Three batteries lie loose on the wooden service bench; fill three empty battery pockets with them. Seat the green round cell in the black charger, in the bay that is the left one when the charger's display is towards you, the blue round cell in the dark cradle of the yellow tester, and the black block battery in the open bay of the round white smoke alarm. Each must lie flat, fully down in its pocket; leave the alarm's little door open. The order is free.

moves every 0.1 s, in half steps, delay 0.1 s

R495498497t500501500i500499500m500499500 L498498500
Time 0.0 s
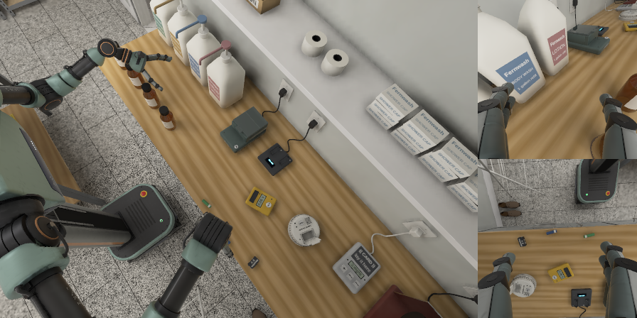C570 R492698255500600500439500579126t500425646i512574647m488574647e444639190 L426724434584553493479521404126t500575645i512426647m488426647e316707388

R497504505504502501500t500509500i500491500m500491500
R499516516512506502500t500512500i500488500m500488500
R503528528521512503500t500511500i500489500m500489500e502518500
R506536537527518506500t500508499i500490499m500490499e496514499
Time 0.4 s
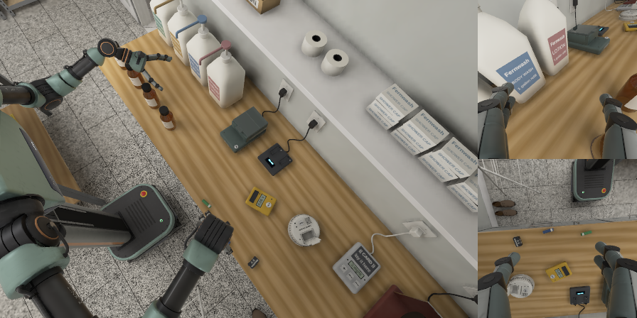C570 R492700257499600506442495581112t500435646i512564647m488564647e444642191 L426724434584553493479521404126t500575645i512426647m488426647e316707388

R509538541531522505500t500507500i500489500m500489500e497512496
R511538541533524505500t500506500i500489500m500489500e500514500
R514534538533526505500t500506500i500488500m500488500e498514498
R514532534531526505500t500507500i500489500m500489500e496520499
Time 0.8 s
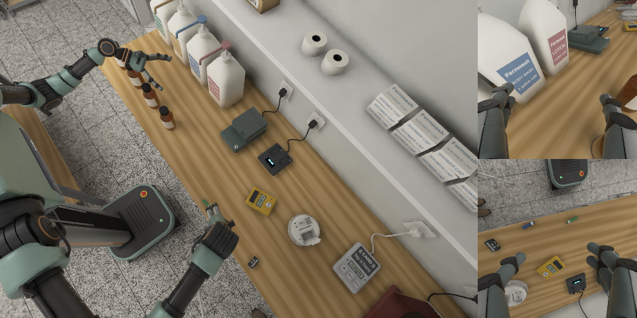C570 R494709266497596528456474586092t500443646i512552647m488552647e444644190 L426724434584553493479521404126t500575645i512426647m488426647e316707388

R515528532531526505500t500507500i500489500m500489500
R517526528529528503500t500508500i500488500m500488500
R520524523529528503500t500509500i500488500m500488500
R522522521527528502500t500509500i500488500m500488500
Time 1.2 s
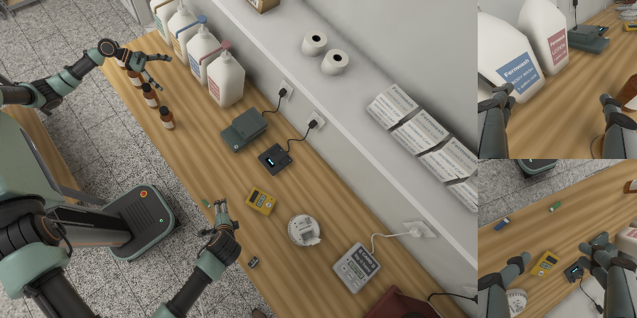C570 R499715273501588548474454585070t500451646i512538647m488538647e443647190 L426724434584553493479521404126t500575645i512426647m488426647e316707388

R521522519527530502500t500509500i500490500m500490500
R522518513527530502500t500509500i500495500m500495500
R524518508527532502500t500512500i500496500m500496500
R523516506526530500500t500512500
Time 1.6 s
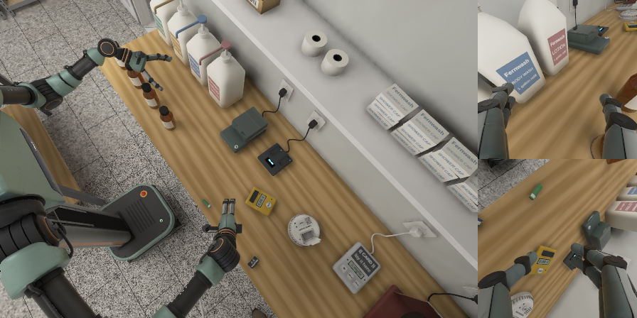C570 R505719277512577563493438578049t500462646i512528647m488528647e441651189 L426724434584553493479521404126t500575645i512426647m488426647e316707388

R523514504524530500500t500503499i500495499m500495499
R524510500524532500500t500511497i500490497m500490497
R524510498524532500500t500503500i500500499m500500499
R521508494524532498500i500503501m500503501
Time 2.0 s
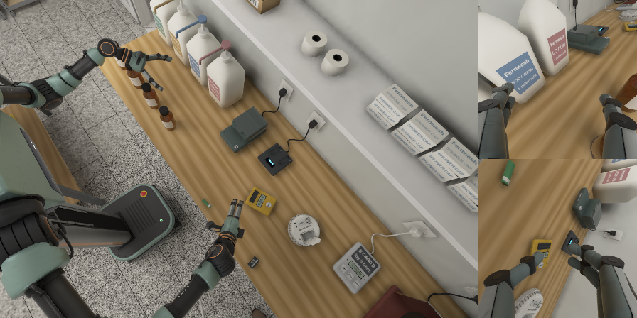C570 R511723278529563572512423563030t500474644i512521645m488521645e438656188 L426724434584553493479521404126t500575645i512426647m488426647e316707388

R519506493524532498500
R517504491522532498500
R515500491524532498500i500501500
R513496492524534498500
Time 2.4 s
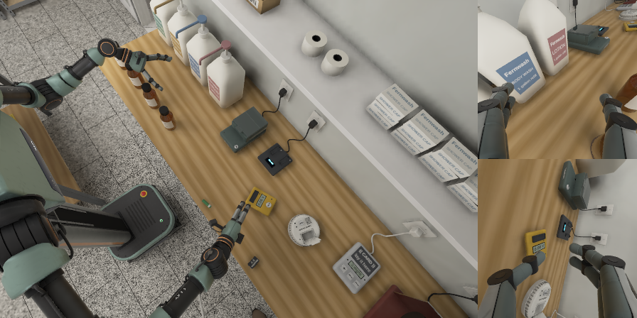C570 R516724277544552573523415547036t500473646i512526647m488526647e436659187 L426724434584553493479521404126t500575645i512426647m488426647e316707388

R509494492524534496500
R501490496522530496500
R496484499522530496500
R490478502524530496500
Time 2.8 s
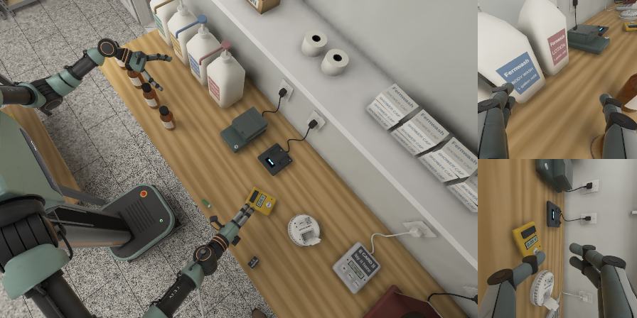C570 R518722276563538567530408524037t500473646i512526647m488526647e432664186 L426724434584553493479521404126t500575645i512426647m488426647e316707388

R485474505524532498500
R479472506522532500500
R477470506521532503500
R472468505521534505500
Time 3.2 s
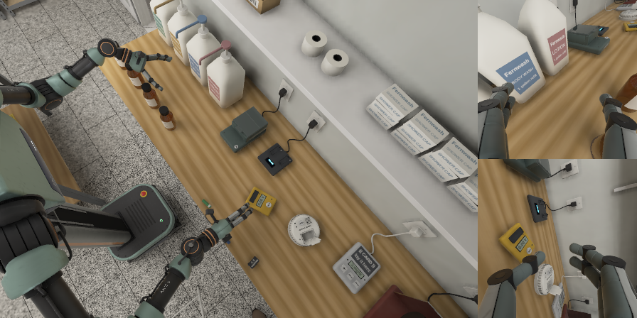C570 R516718277576529558533406503037t500473646i512526647m488526647e430666185 L426724434584553493479521404126t500575645i512426647m488426647e316707388

R472470503521534507500
R471472499520534509500
R476476492520532509500
R481482485518532511500
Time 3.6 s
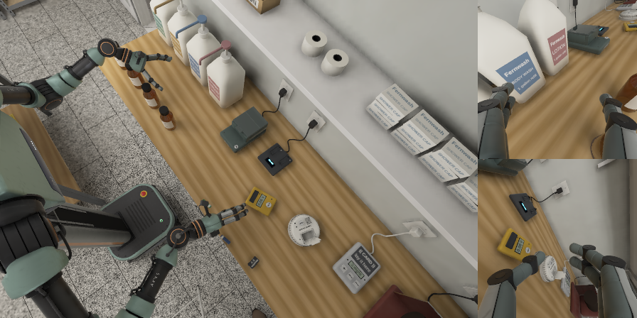C570 R511712277587526542537409481037t500473646i512526647m488526647e425673185 L426724434584553493479521404126t500575645i512426647m488426647e316707388

R489490480518534513500 L498498498
R494496475518534513500
R499504470520534511500
R500508465518534511500
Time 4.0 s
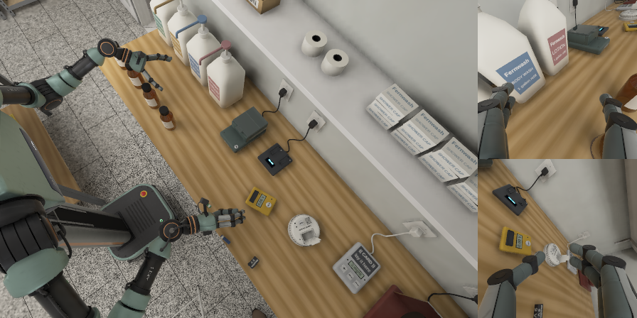C570 R509711272592530524538416460037t500473646i512526647m488526647e421681188 L426724434584553493479521404126t500575645i512426647m488426647e316707388

R502514465518534511500
R504516465518534511500
R504522465518534511500
R504524463518534509500
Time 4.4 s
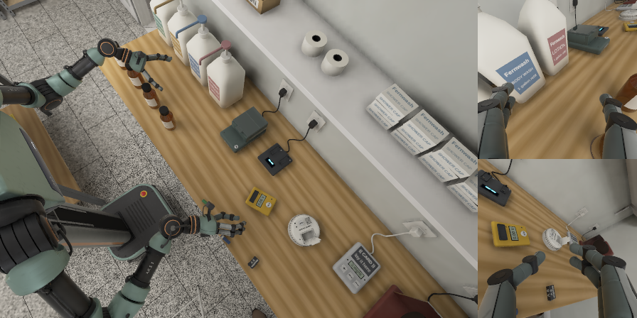C570 R510714265593536505532426441037t500473646i512526647m488526647e417689192 L426724434584553493479521404126t500575645i512426647m488426647e316707388

R502530465518534509500
R499532468518534509500
R497534470520534511500
R495534472520534511500
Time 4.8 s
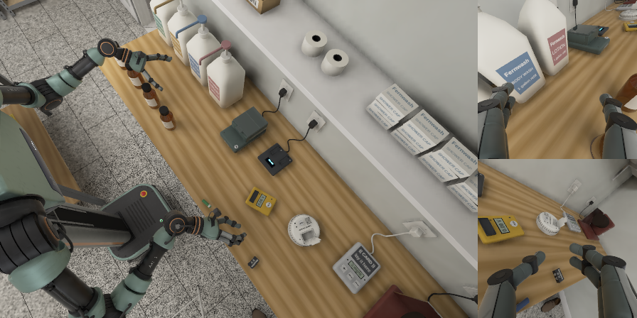C570 R511723257588545486519439423037t500473646i512526647m488526647e413699200 L426724434584553493479521404126t500575645i512426647m488426647e316707388

R494536475518534509500
R490540479518534509500
R487544482518534509500
R486544486518534509500
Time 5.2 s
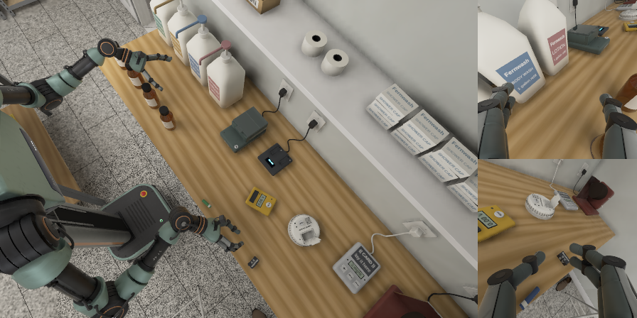C570 R510730252581553473505449414037t500473646i512526647m488526647e411704206 L426724434584553493479521404126t500575645i512426647m488426647e316707388

R482544491516534510500
R479546495516536512500
R476548500516536512500
R473546507516534512500
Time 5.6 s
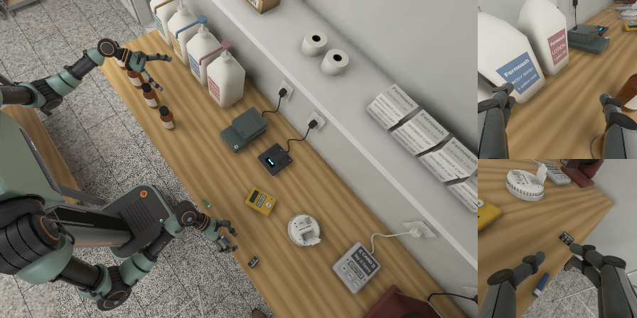C570 R506741251568562461486459410037t500473646i512526647m488526647e410710216 L426724434584553493479521404126t500575645i512426647m488426647e316707388

R471542509516532510500
R477530508511524506500
R485520505507516505500
R492508501
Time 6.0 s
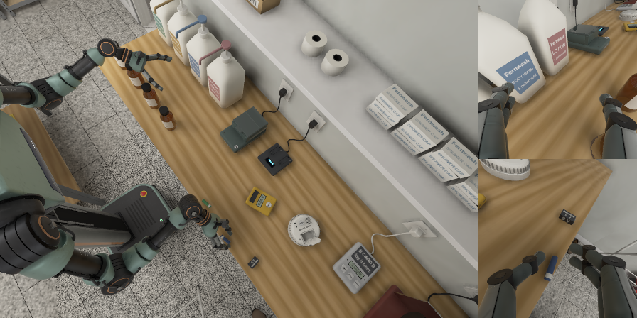C570 R500749252554570454469467411037t500473646i512526647m488526647e409715226 L426724434584553493479521404126t500575645i512426647m488426647e316707388

hold
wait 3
R498496498
hold
hold
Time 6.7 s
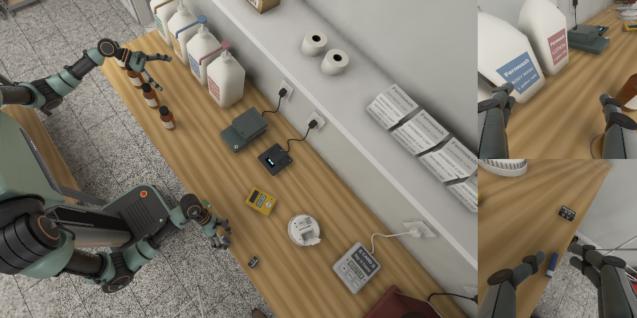C570 R500749252554571454468467411037t500473646i512526647m488526647e409715227 L426724434584553493479521404126t500575645i512426647m488426647e316707388

hold
R495514497500498500500t500506500i500495500m500494500
R493532497500496500500
R493542497i500495500
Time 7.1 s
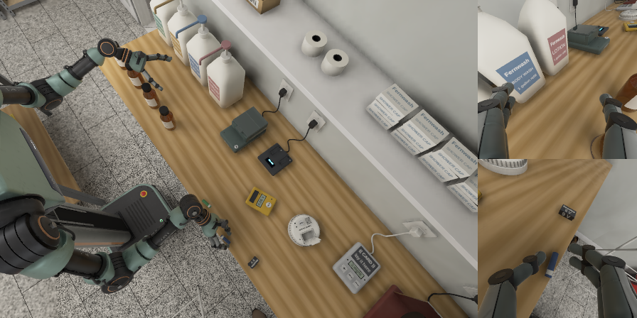C570 R499753252554571455470467411030t500477646i512524647m488523647e407715226 L426724434584553493479521404126t500575645i512426647m488426647e316707388

R496540499500498500500t500505500i500495500m500494500
R498532498t500501500i500498500m500499500
R498522498t500504499i500497499m500496499
R496516499t500507498i500494499m500494498
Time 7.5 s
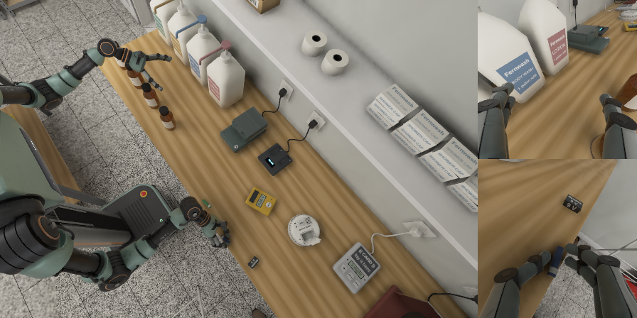C570 R499758253556570456470467410020t500483645i512520646m488519647e405716228 L425724434584553493479521404126t500575645i512426647m488426647e316707388

Rt500509497i500492498m500491497
Rt500507498i500493498
Rt500492503i500501501m500503501
Rt500489505i500504502
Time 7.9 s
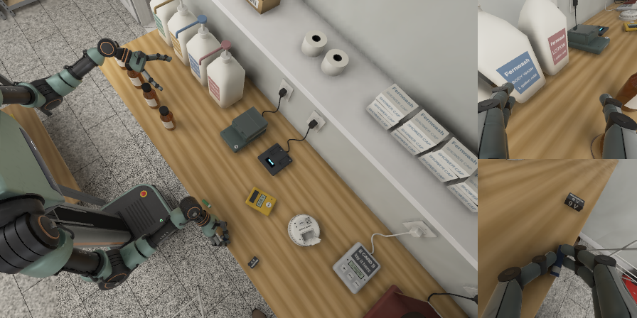C570 R499760253555570456470467410007t500490642i512513645m488514645e405716228 L425724434584553493479521404126t500575645i512426647m488426647e316707388

Rt500504501m500496500
Rt500507499m500492497
Ri500501500
R499506494t500508497m500492497
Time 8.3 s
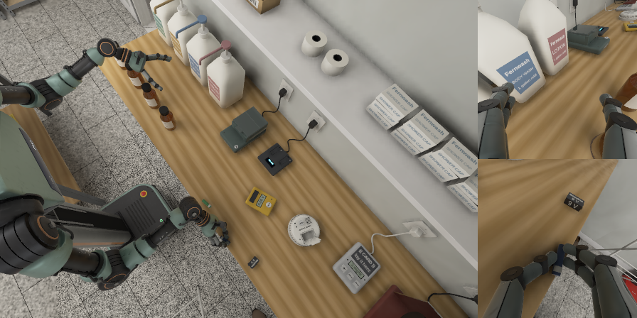C570 R499760253555571456470467410007t500492643i512517647m488516646e405716228 L425724434584553493479521404126t500575645i512426647m488426647e316707388

Rt500509497
Rt500508497
hold
Rt500506497m500492497
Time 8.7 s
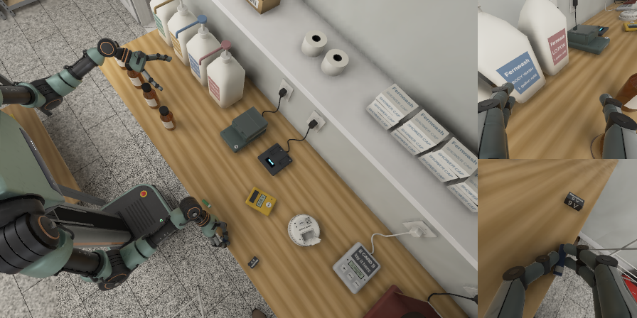C570 R499760252555571455470467411006t500494643i512518647m488517646e405716228 L425724434584553493479521404126t500575645i512426647m488426647e316707388

hold
hold
R502482502500494500500
R508462509500484500500
R515452520500474500500
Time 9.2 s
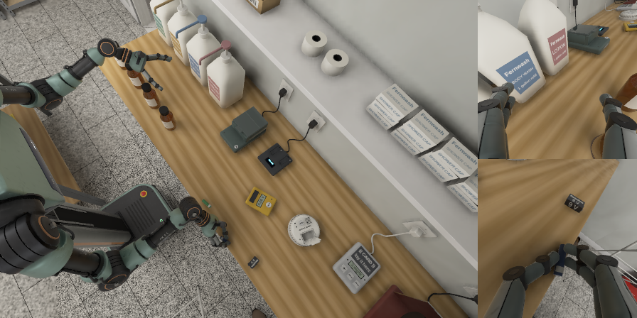C570 R500756253557571458475466409006t500494642i512518647m488517646e405715226 L426724434584553493479521404126t500575645i512426647m488426647e316707388

R516456526500466500500t500507497
R519462531500460500500
R519472531500460500500
R521478531502460500500t500507497
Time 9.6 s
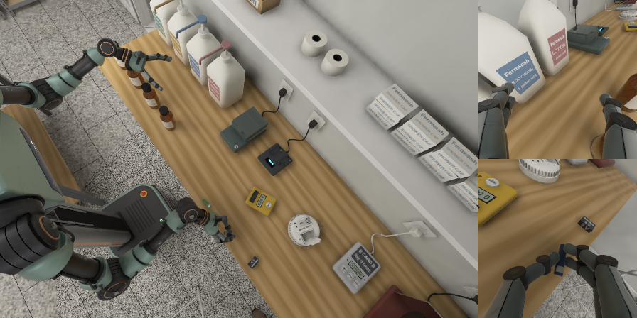C570 R504749259565571472497466406006t500495642i512518647m488518646e407713222 L426724434584553493479521404126t500575645i512426647m488426647e316707388

R521482531502460500500
R521484531500460500500
R521484531500460500500
R521486531500460500500
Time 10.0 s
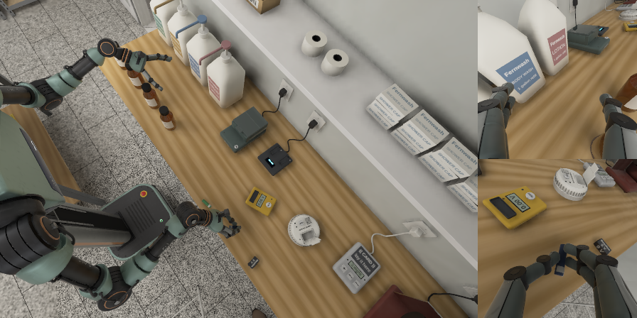C570 R508746267570571492523466409006t500495642i512518647m488518646e410710216 L426724434584553493479521404126t500575645i512426647m488426647e316707388

R523488531500460500500
R523490531502462500500
R523490531502460500500
R521492531500460500500
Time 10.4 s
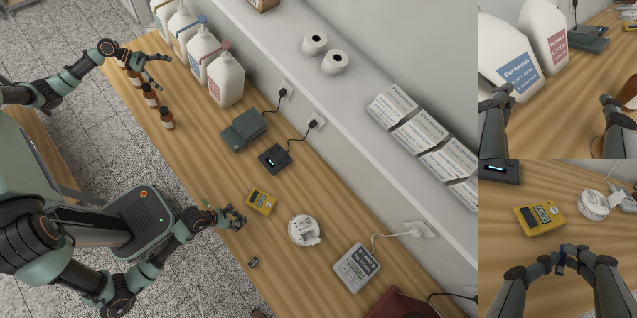C570 R514744275569571515551467421006t500496642i512518647m488518646e417704210 L426724434584553493479521404126t500575645i512426647m488426647e316707388

R522494533500460500500
R524496533500460500500
R523496531500460500500
R524496533502460500500
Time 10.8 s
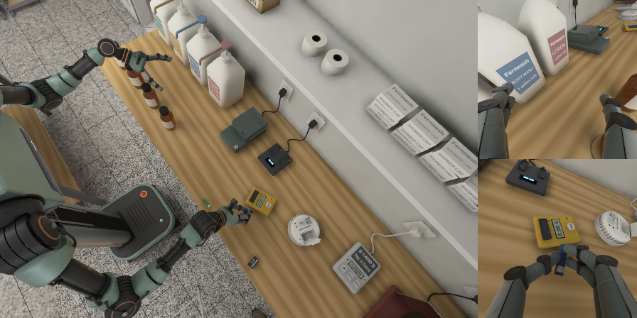C570 R519743282562571533572466439006t500496642i512518647m488518646e423702210 L426724434584553493479521404126t500575645i512426647m488426647e316707388

R524500533502460500500
R524502533500460500500
R524504535500460500500
R524510535500460500500
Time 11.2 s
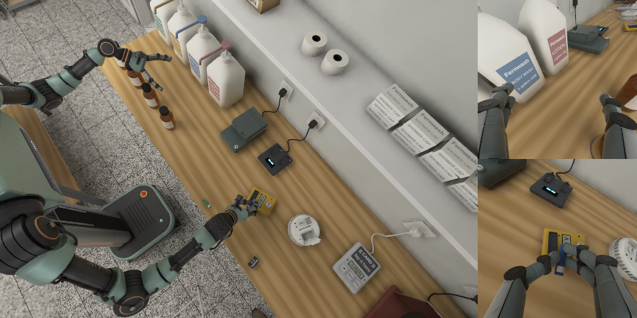C570 R524744289551571548585467459006t500496642i512518647m488518646e428701214 L426724434584553493479521404126t500575645i512426647m488426647e316707388

R524514535500460500500
R519518527500470500500
R511522520500480500500
R504516512
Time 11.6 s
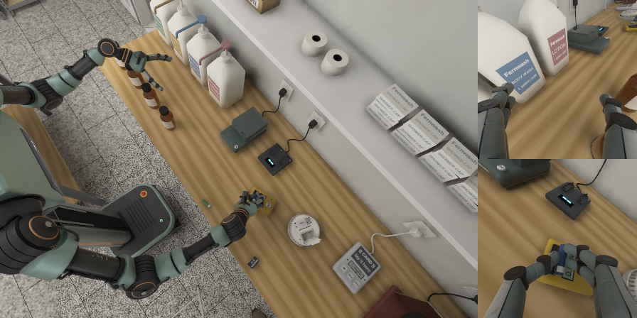C570 R529748296538571560592467480006t500496642i512518647m488518646e435702224 L426724434584554493479521404126t500575645i512426647m488426647e316707388

R499504504500496498500
R498496498
hold
hold
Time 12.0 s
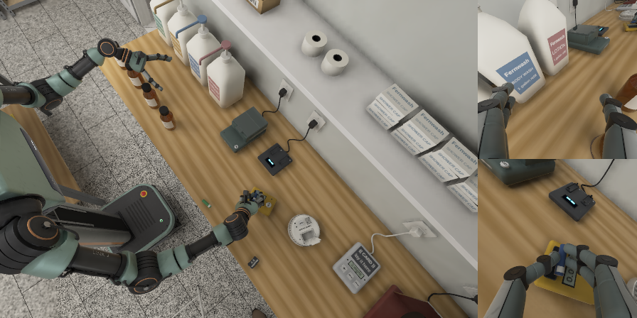C570 R529749297536571561593467484006t500496642i512518647m488518646e436702228 L426724434584553493479521404126t500575645i512426647m488426647e316707388

hold
R496500501498502498500
R494504499497506494500
R492506499497508492500
R490506500495508493500
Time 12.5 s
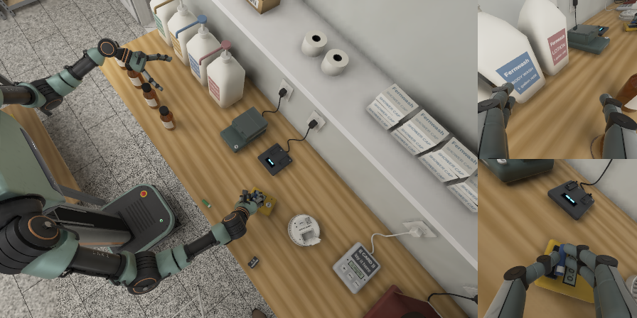C570 R528750297540571558591464481006t500496642i512518647m488518646e434703227 L426724434584553493479521404126t500575645i512426647m488426647e316707388

R492504501497506492500
R496506501
R498506500
R498506498
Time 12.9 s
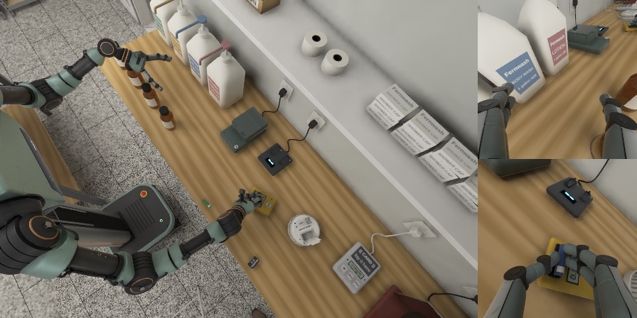C570 R528752297544570556589460479006t500496642i512518647m488518646e432705227 L426724434584553493479521404126t500575645i512426647m488426647e316707388

R498506498
R498508498
R498506500
R498498498
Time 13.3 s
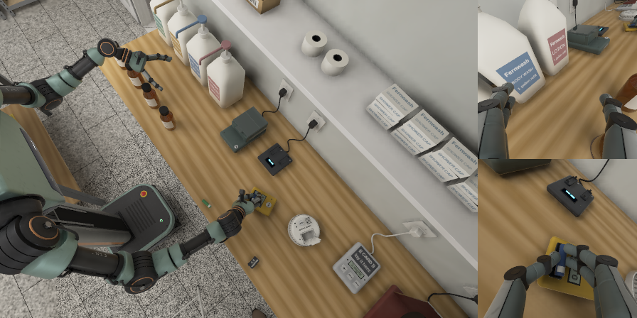C570 R528753297544570556589460479005t500497642i512518647m488519646e431705228 L425724434584553493479521404126t500575645i512426647m488426647e316707388

hold
hold
Rt500506497
Rt500507497
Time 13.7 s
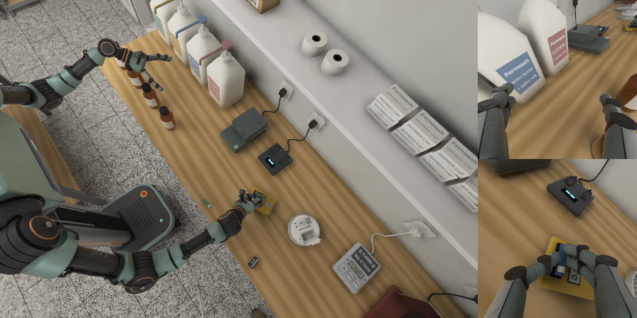C570 R528753297544570556589460479005t500496642i512518647m488519646e432705227 L426724434584553493479521404126t500575645i512426647m488426647e316707388

Rm500492497
hold
R496498501500506500500
R494496503500512500500
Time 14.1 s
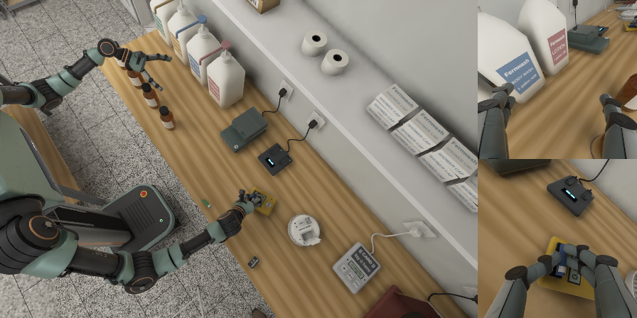C570 R528753297544570556589460479005t500497642i512518647m488520647e432705227 L426724434584553493479521404126t500575645i512426647m488426647e316707388

R494498503500510500500
R496502503500506500500
R498506500
R498506498
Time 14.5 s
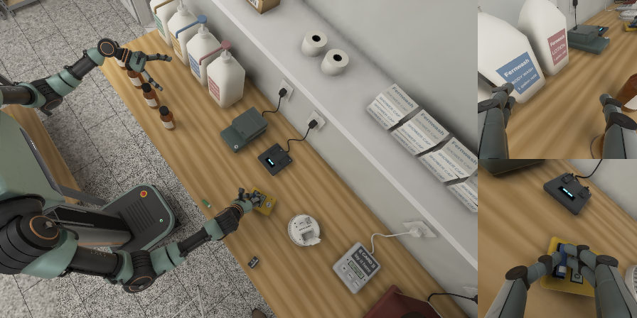C570 R527753298548570553588460473004t500498642i512518647m488521647e430706228 L426724434584553493479521404126t500575645i512426647m488426647e316707388

R500498498
hold
hold
hold
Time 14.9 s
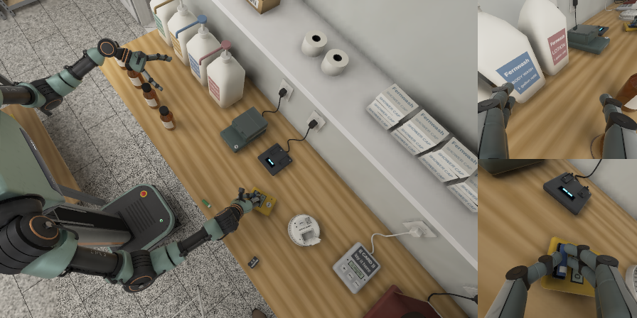C570 R527753298548570553588461473004t500498641i512518647m488521647e430706228 L426724434584553493479521404126t500575645i512426647m488426647e316707388

R498498498t500506497m500492498
hold
hold
R498498498500502500500
R498498498500506500500
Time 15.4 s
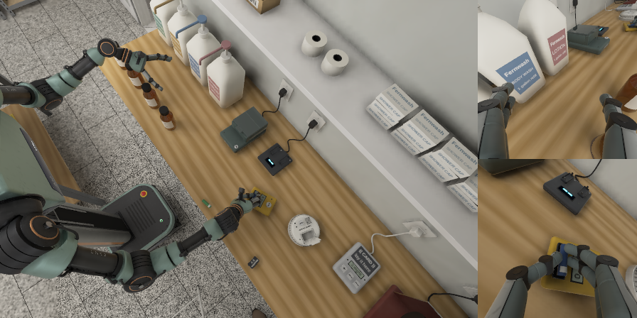C570 R527753298548570553588461473004t500499641i512519647m488522647e430706228 L426724434584553493479521404126t500575645i512426647m488426647e316707388

R496498501
R496500501
hold
hold
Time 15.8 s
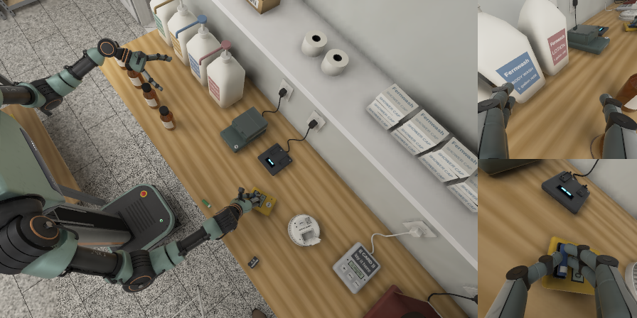C570 R527753298549570552587461471004t500499641i512519647m488522647e429706228 L426724434584553493479521404126t500575645i512426647m488426647e316707388

Rt500489505i500504500m500505500
Ri500503499
Ri500503499
Rt500488505i500505500m500504500
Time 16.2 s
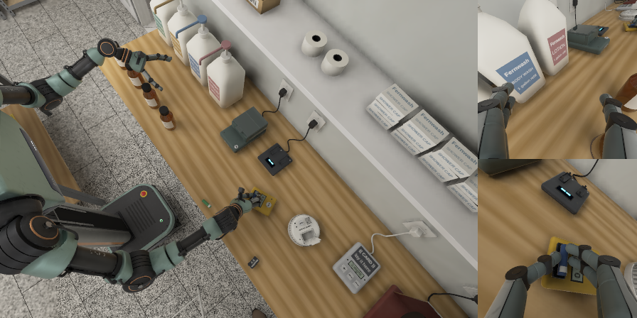C570 R527754298549570551587461471015t500492645i512521646m488526647e429706228 L426724434584553493479521404126t500575645i512426647m488426647e316707388

Ri500506501m500502500
Ri500507501m500501500
Rt500495502
Rt500496502m500499500
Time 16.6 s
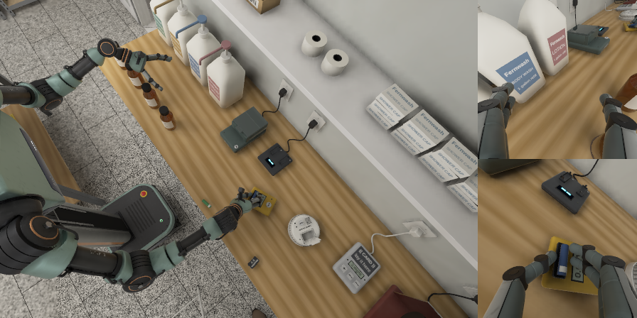C570 R527753298549570552587461471020t500490645i512527647m488528647e429706228 L426724434584553493479521404126t500575645i512426647m488426647e316707388

Rt500497502
Rt500498501
Rt500499501
Rt500499500
Rt500500499m500494500
Rm500494499
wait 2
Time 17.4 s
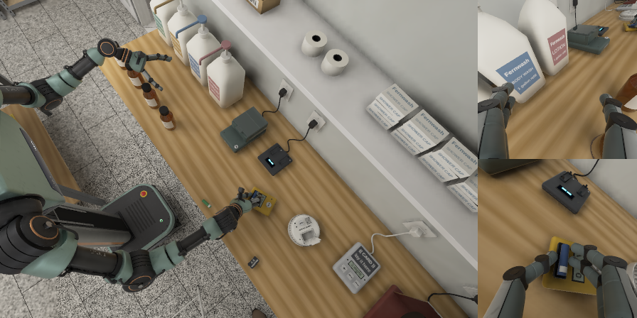C570 R527754298549570552587461471017t500492644i512529647m488523647e429706228 L426724434584553493479521404126t500575645i512426647m488426647e316707388

Rt500498502m500499500
Rm500498500
hold
Rt500498502m500499500
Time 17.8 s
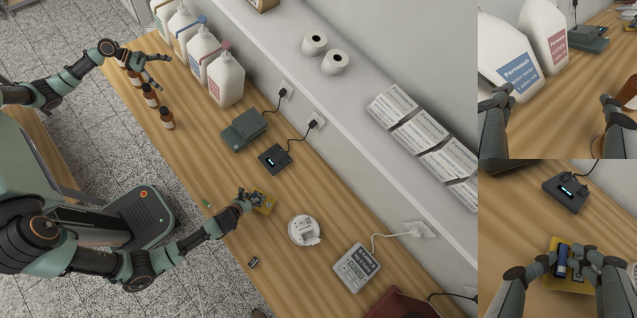C570 R527754298549570552587461471017t500492645i512529647m488522647e429706228 L426724434584553493479521404126t500575645i512426647m488426647e316707388

Rt500497502
hold
Rt500497501
Rt500496500
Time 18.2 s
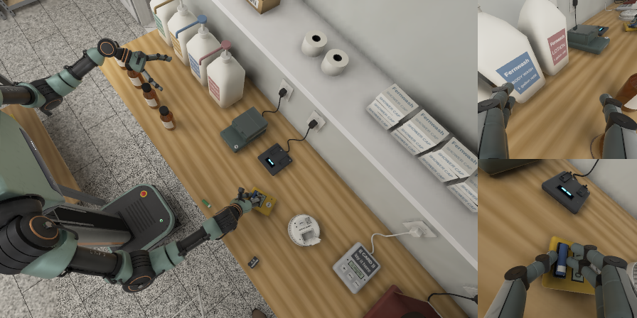C570 R527753298549570552587461471016t500492646i512529647m488521647e429706228 L426724434584553493479521404126t500575645i512426647m488426647e316707388

Rt500496499
hold
hold
Rt500498501
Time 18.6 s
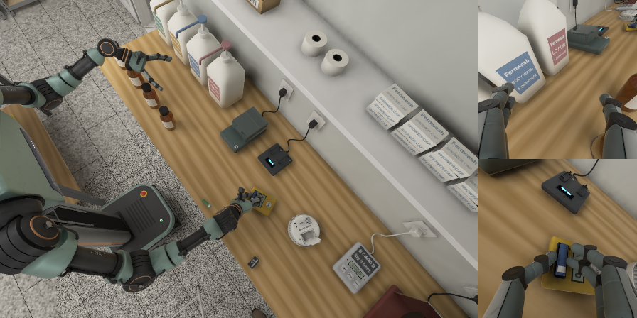C570 R527754298549570552587461471017t500491644i512529647m488521647e429706228 L426724434584553493479521404126t500575645i512426647m488426647e316707388

R496496499t500485502i500493500m500501500
R487480494500494500500t500478501i500498500m500506500
R476464490500484500500t500476501
R465460487500472500500t500488500m500504500
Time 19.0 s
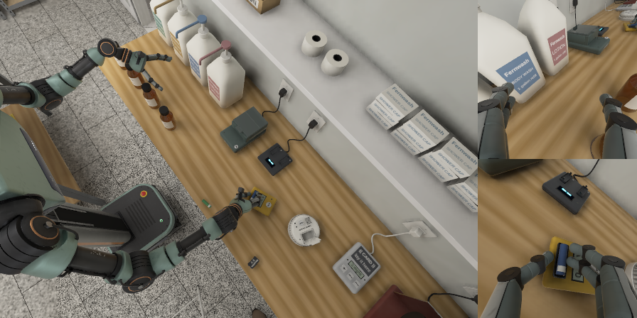C570 R526752297548571552588461472027t500480645i512525647m488523647e429706227 L426724434584553493479521404126t500575645i512426647m488426647e316707388

R455466487500464502500t500499500
R451476488500460502500t500504500
R453484487500460502500t500504500
R454488489500460502500
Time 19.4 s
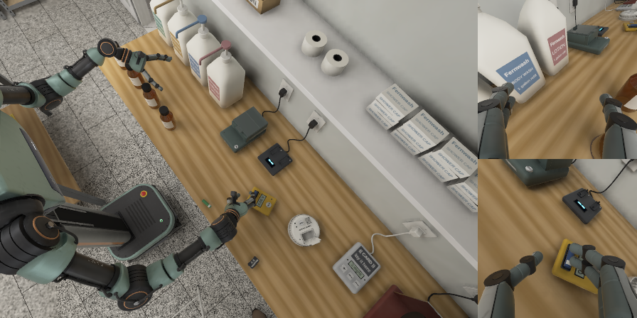C570 R516745295532571563592461497039t500471646i512527647m488526647e430700215 L426724433584553493479521404126t500575645i512426647m488426647e316707388

R454490489501460504500
R452492490501458504500
R454496489500458502500
R454498489500460502500
